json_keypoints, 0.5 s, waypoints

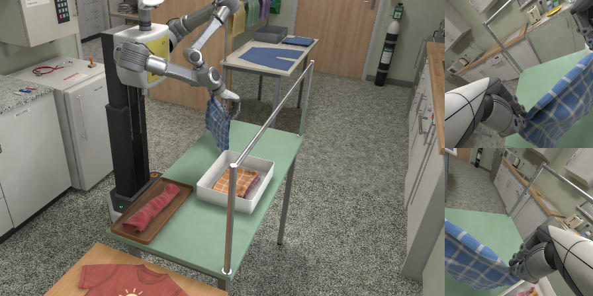R 617 -185 1058, 0 0 -100, 75 66 0, 0, tips 17 41 135, 27 52 135, 6 55 136, -12 51 132. L 454 -2 1058, 0 0 -100, -86 -52 0, 0, tips 17 -40 135, 26 -52 135, 6 -54 135, -11 -51 132. Base. Camera 1198 -1701 1847, -32 80 -51, 92 39 4
{"right": {"points": [616.9, -185.8, 1178.0, 609.3, -192.0, 1058.0, 624.4, -178.8, 1058.1], "thumb": [16.9, 41.0, 134.9], "index": [27.1, 51.6, 134.9], "middle": [6.3, 54.7, 135.8], "ring": [-11.6, 51.4, 131.6]}, "left": {"points": [454.0, -2.5, 1178.1, 445.4, -7.7, 1058.1, 462.5, 2.7, 1058.1], "thumb": [16.7, -39.8, 134.6], "index": [26.1, -51.9, 135.0], "middle": [6.4, -54.1, 135.1], "ring": [-11.4, -50.9, 131.8]}, "base": [0.0, 0.0, 0.000]}

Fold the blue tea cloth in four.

{"right": {"points": [656.6, -146.8, 1140.1, 648.3, -154.4, 1020.2, 662.6, -140.4, 1020.0], "thumb": [20.9, 71.9, 120.9], "index": [20.5, 36.6, 127.6], "middle": [5.6, 44.6, 130.5], "ring": [-11.6, 51.5, 131.5]}, "left": {"points": [482.8, 27.3, 1140.2, 473.9, 21.0, 1020.3, 490.5, 32.3, 1020.1], "thumb": [20.0, -69.7, 121.3], "index": [20.3, -35.6, 127.0], "middle": [5.4, -45.6, 130.7]}, "base": [0.1, -0.1, 0.000]}
